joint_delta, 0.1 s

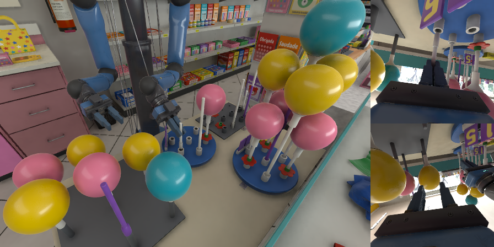R joints 19 -12 121 58 -59 -57, 525 -199 955, 84 48 -26, -49 87 0, 38. L joints -37 13 94 -48 -75 57, 599 19 902, 78 30 -55, -36 93 0, 8. Torso joints 646. Base. Camera 1042 -146 1314, -73 30 -62, 37 93 1

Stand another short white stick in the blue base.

L500499494498504506492 B500500500
